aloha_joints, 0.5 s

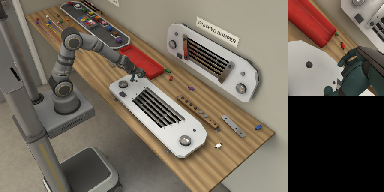R joints 6 17 -9 120 52 11 -57, 499 -78 103, -1 2 -100, 100 -9 -1, 31, tips 13 10 92, 13 69 93, 5 37 62. Torso joints 573. Base. Camera -224 -1059 1162, 44 56 -70, 78 -62 0
[0.107, 0.294, -0.157, 2.095, 0.902, 0.200, -0.989, 0.38, 0.013, 0.010, 0.092, 0.013, 0.069, 0.093, 0.005, 0.037, 0.062, 0.573, 0.000, 0.000, 0.000]

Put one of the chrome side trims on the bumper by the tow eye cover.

[-1.015, 0.542, -0.850, 1.958, 0.394, 0.236, 0.191, 0.25, 0.013, 0.018, 0.091, 0.014, 0.062, 0.091, 0.005, 0.037, 0.059, 0.573, 0.000, 0.000, 0.000]
